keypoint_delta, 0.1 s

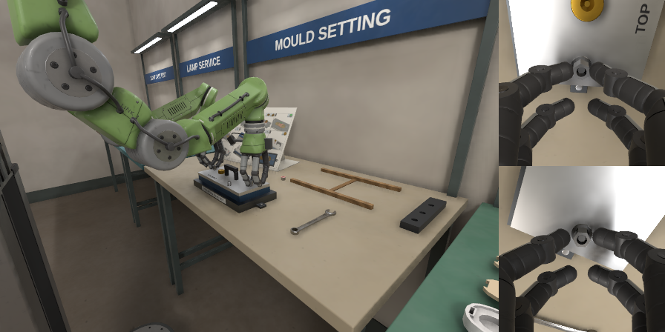R 11 252 679, 0 100 0, 43 0 90, 18, tips 18 -17 146, 18 17 147, -18 13 145, -18 -13 145. L -155 250 878, 0 100 0, -76 0 -65, 12, tips 19 13 147, 18 -15 146, -18 -14 146, -18 14 147. Base. Camera 325, -1 29 96, 100 3 0

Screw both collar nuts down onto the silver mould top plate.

R502500509519499491479499507t500500500i500501500m500504501r500496501 L501500501509499508491499491t500495498i500507498m500506498r500493498 B500500500
